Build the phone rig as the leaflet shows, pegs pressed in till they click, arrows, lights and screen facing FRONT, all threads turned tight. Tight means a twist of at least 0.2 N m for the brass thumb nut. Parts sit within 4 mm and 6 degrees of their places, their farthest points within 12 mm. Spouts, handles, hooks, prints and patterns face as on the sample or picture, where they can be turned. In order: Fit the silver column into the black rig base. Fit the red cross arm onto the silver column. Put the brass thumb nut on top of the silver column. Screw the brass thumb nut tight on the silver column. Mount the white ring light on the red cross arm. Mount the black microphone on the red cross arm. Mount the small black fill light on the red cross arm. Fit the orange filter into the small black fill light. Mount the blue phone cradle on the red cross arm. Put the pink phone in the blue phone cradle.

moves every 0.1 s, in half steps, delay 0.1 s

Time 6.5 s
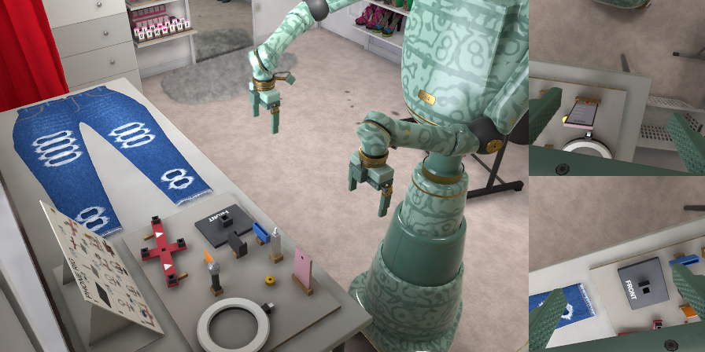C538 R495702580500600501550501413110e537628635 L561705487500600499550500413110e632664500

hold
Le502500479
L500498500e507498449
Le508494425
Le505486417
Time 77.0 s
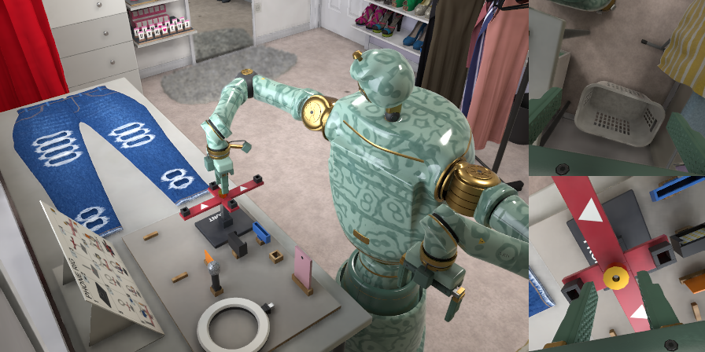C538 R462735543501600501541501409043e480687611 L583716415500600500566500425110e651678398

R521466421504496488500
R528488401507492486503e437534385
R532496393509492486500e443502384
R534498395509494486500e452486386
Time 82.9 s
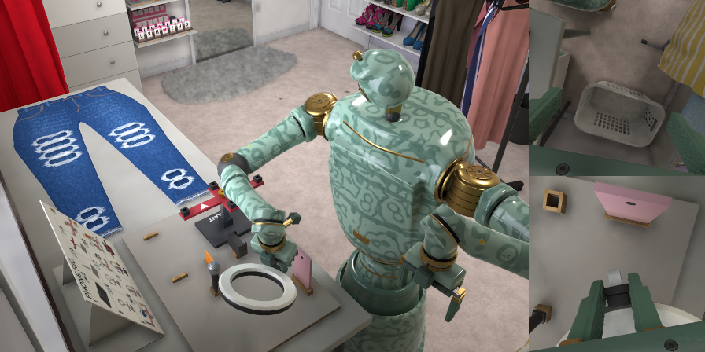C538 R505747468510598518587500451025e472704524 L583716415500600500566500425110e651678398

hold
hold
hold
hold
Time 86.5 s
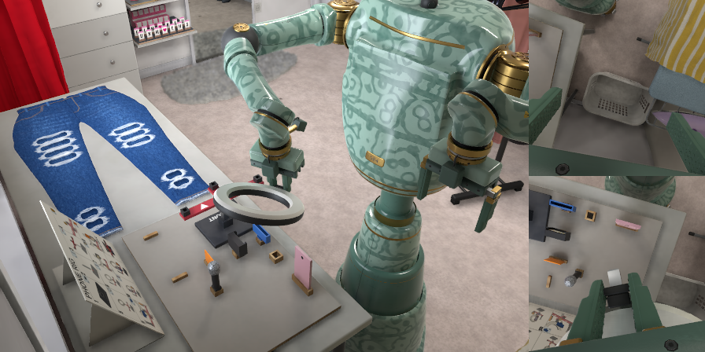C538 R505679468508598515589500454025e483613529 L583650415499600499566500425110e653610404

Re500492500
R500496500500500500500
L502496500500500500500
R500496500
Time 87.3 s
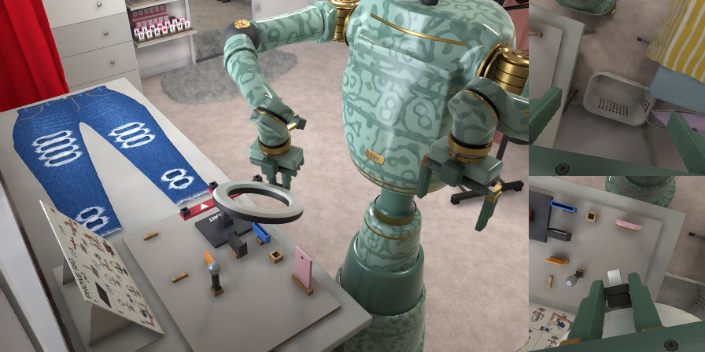C538 R504679470508598516588501453025e482612530 L581650416499600500565500424110e650610404

B509469478
B512459471
B515450465
B516444460
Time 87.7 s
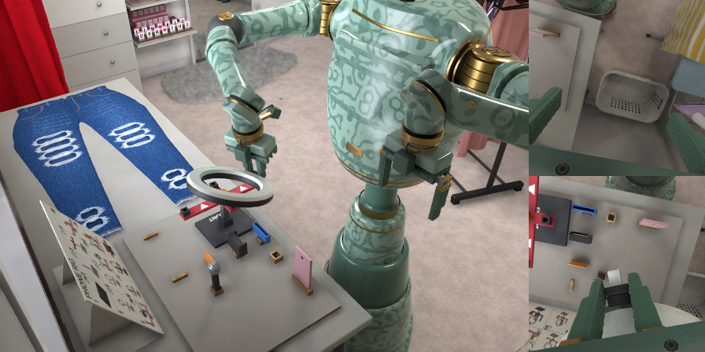C538 R484679487509598515584500446025e468612549 L557650427499600500559500419110e625610410

B517440457
B518437455
B518436455
B518437455
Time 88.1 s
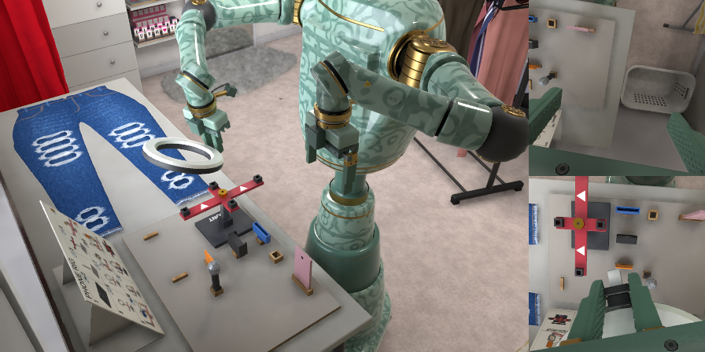C538 R456679518511598514576500435025e448612582 L520650449499600500547500412110e586610423

B517440457
B516445461
B514451465
B512459471
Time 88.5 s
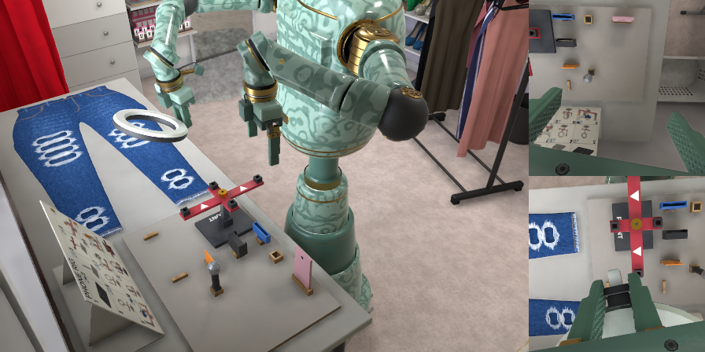C538 R435679549513598512568500426025e435612613 L490650473500600499536500407110e553610438

B509469478
B506480486
B503491493
hold
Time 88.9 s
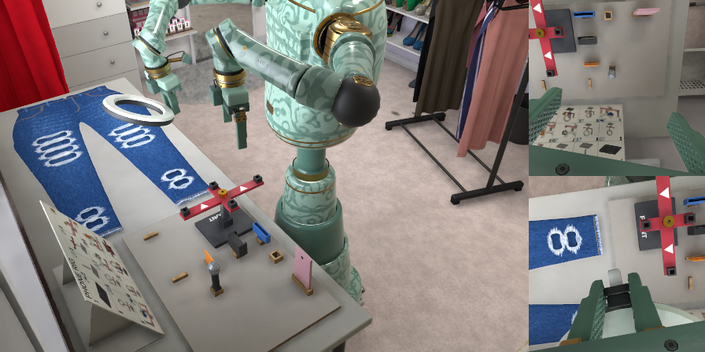C538 R428679563514598511564500423025e431612626 L479649484500600499532500405110e540610446

hold
hold
hold
hold
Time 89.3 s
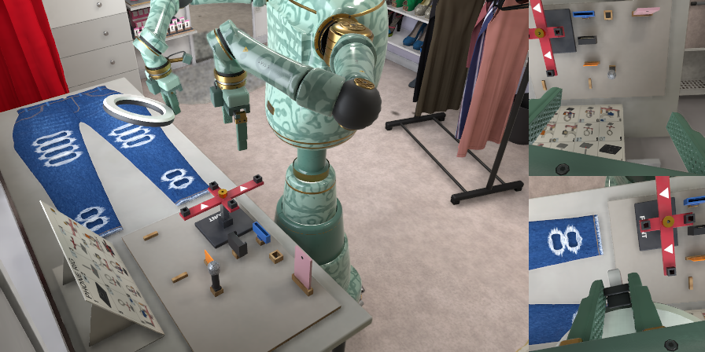C538 R428679562513598512564500423025e431612626 L480650483499600500532500405110e540610446

hold
hold
hold
E511505
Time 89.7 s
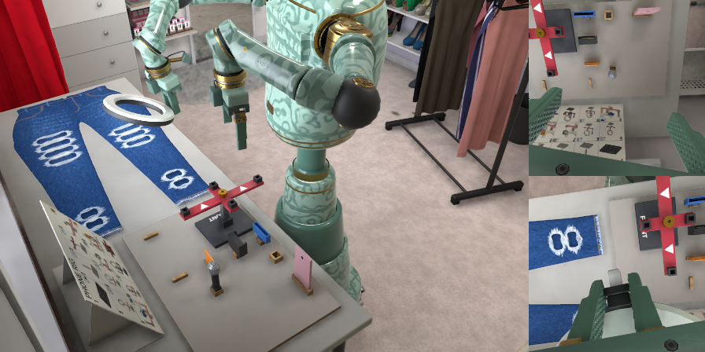C538 R428679562513598512564500423025e431612626 L480650483499600500532500405110e540610446

E534513
E566525
E599537
E626547
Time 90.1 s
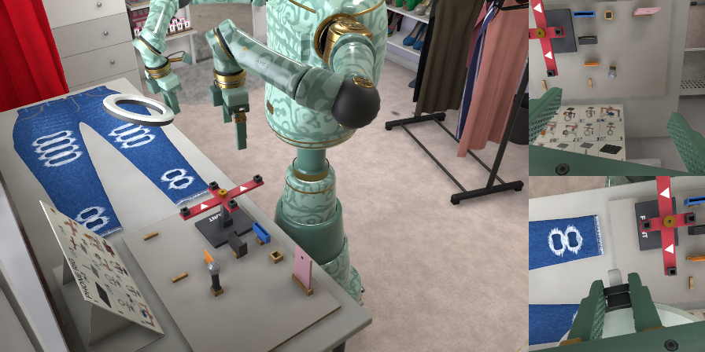C538 R428679562513598512564500423025e431612626 L480650483499600500532500405110e540610446

E645554
E653557
E651556
E638551
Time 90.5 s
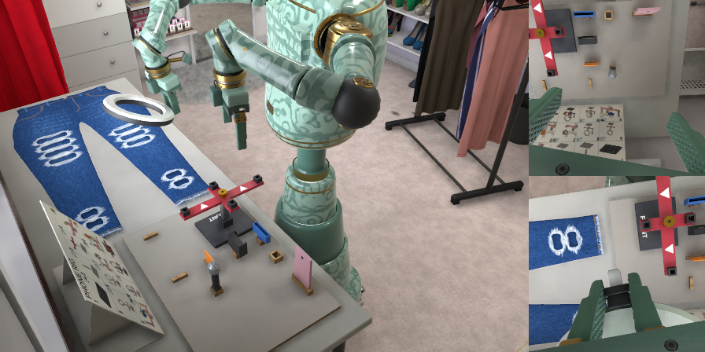C538 R428679562513598512564500423025e431612626 L479650483499600500532500405110e540610446

E614543
E583531
E549518
hold
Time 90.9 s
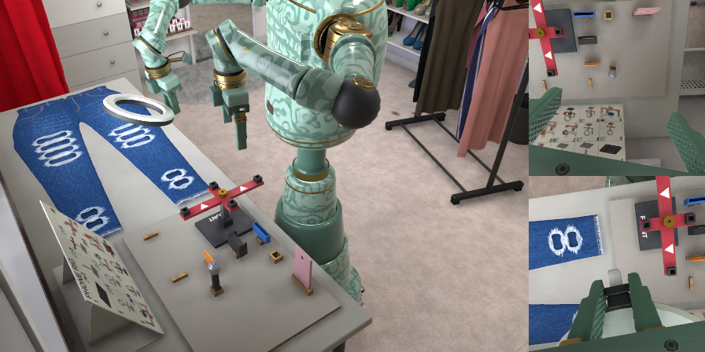C538 R428679562513598512564500423025e431612626 L480650483499600500532500405110e540610446

hold
hold
hold
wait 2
R508510494495490506500
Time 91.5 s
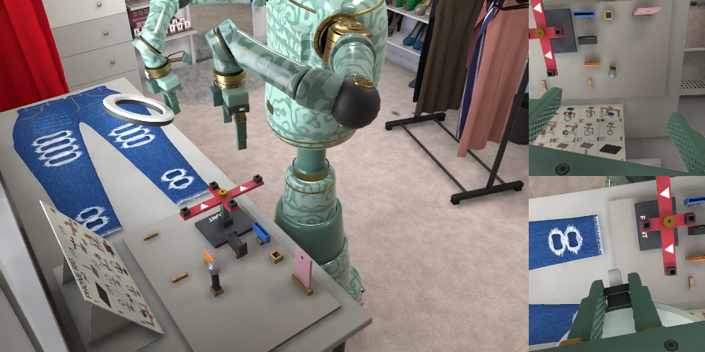C538 R428679562513598512564500423025e431612626 L480650483499600500532500405110e540610446

R515524487489480513500
R520532483484474516500
R522534482482474516500
R523536481480472514500
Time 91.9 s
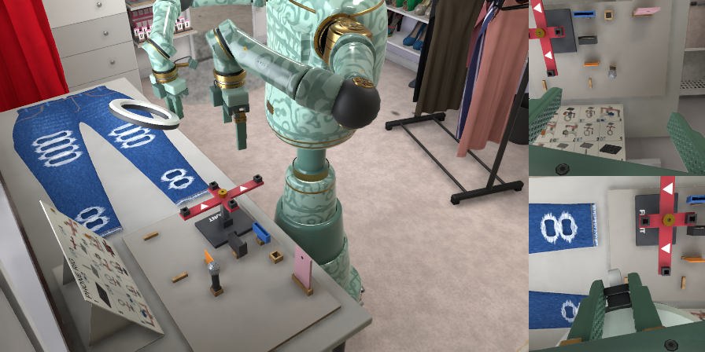C538 R431684559504600505575501434025e431617628 L480650483499600500532500405110e540610446

R524536478480470514500
R524534478479472512500
R525534480479472512500
R525534480478472511500
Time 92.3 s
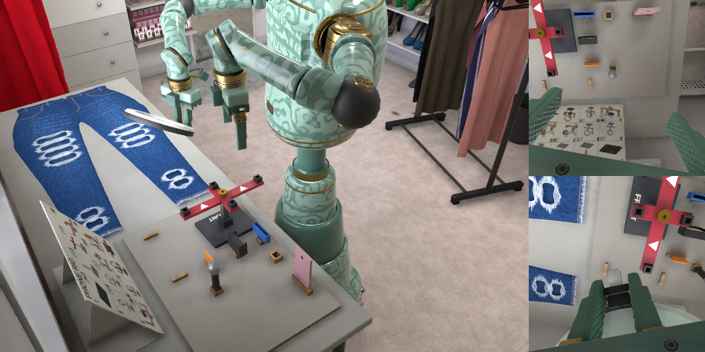C538 R436692554494599491587500451025e431626630 L480650483499600500532500405110e540610446

R527534479477472509500
R527532479477472509500
R528532478477472506500
R528532478477472506500
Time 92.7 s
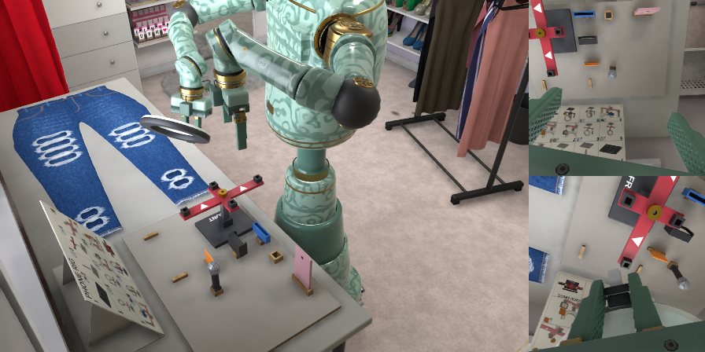C538 R443701549492596472597501474025e433637634 L480649483499600500532500405110e540610446

R527534479476472505500
R528532480475472503500
R529532479477472502500
R529532479476472500500
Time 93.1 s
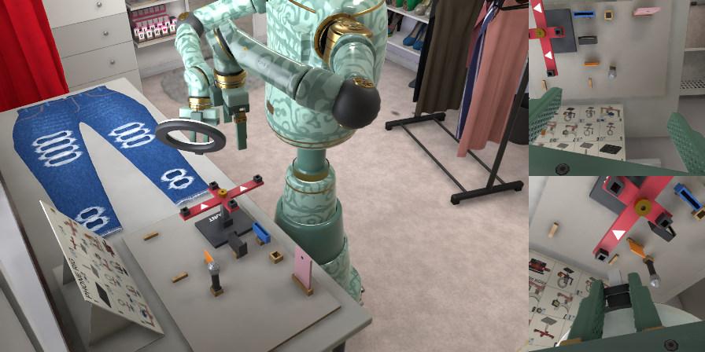C538 R448708545496590456600501493025e437647639 L480650483499600500532500405110e540610446

R531532481474472499500
R532534480476470497500
R532534480478470496500
R533532481477472495500
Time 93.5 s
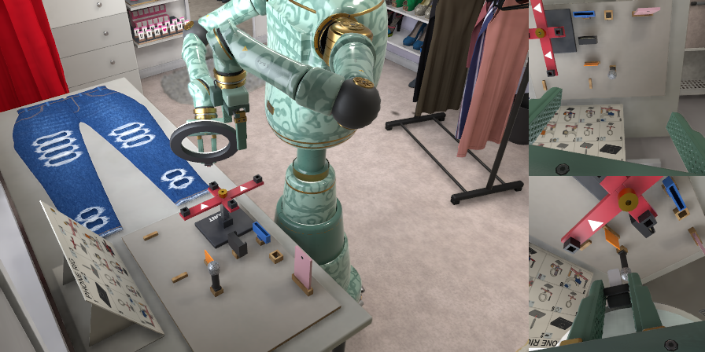C538 R455716540510580441598501518025e440654641 L480649483499600500532500405110e540610446

R532530482478472493500
R534532483477472492500
R532530482477472492500
R532530482479470491500
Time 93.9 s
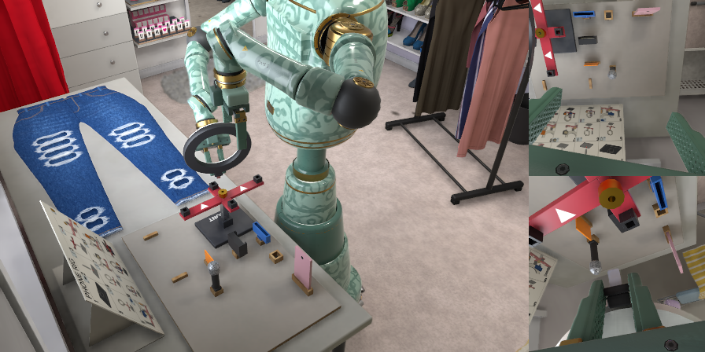C538 R462722536525570433593500535025e443658639 L480649483499600500532500405110e540610446

R530530484480472492500
R531530485481474491500
R528530488483476490500
R519534492487484492500
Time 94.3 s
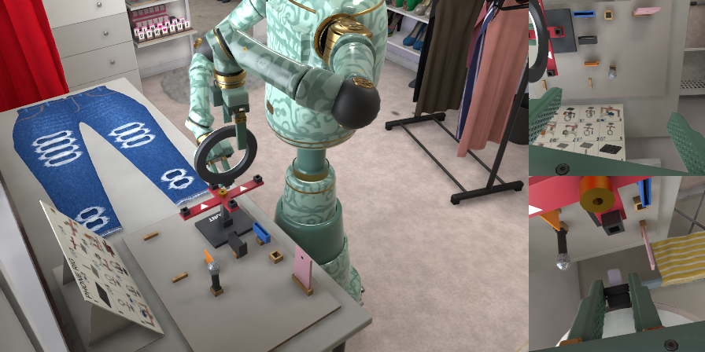C538 R468730533544558431584500554025e451669635 L480650483499600500532500405110e540610446

R511538495
R504526499499498498500
hold
hold
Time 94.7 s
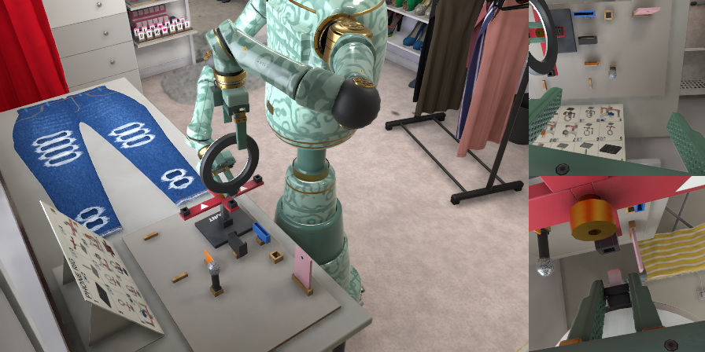C538 R470736532549554431581500558025e456673632 L480650483499600500532500405110e540610446

hold
R498510504
R496520508497500500500
R497520507
